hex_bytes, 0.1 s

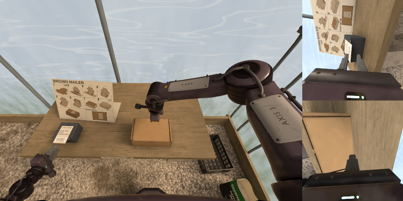R 22 631 417, 1 95 31, 1 -31 95, 0. L -544 720 249, 2 34 94, -1 94 -34, 25. Base. Head 0 49. Camera 1616, 0 76 65, 100 0 0

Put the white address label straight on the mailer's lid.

800800800800800800FFF7E17CC8B7800800800C4A800800800800800
